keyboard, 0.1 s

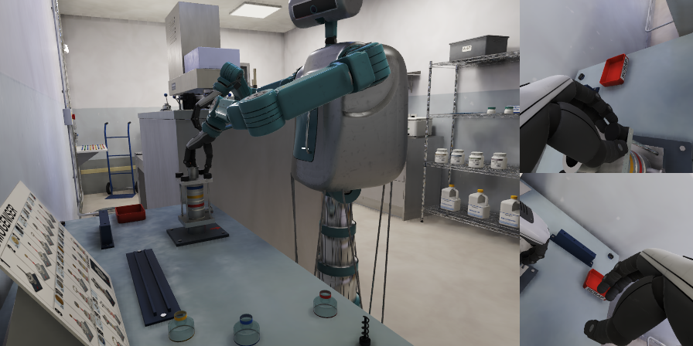R -197 50 1286, 0 100 0, -96 0 -28, 38, tips 14 20 124, 24 73 125, 7 73 125. L -204 184 1124, 1 100 0, 93 -1 -36, 23, tips 18 -27 124, 24 -66 125, 6 -65 126. Base. Camera 393, -1 18 98, 100 3 0

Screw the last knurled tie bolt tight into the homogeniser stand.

L> q13 x4 index 0 3 0 middle 0 2 0
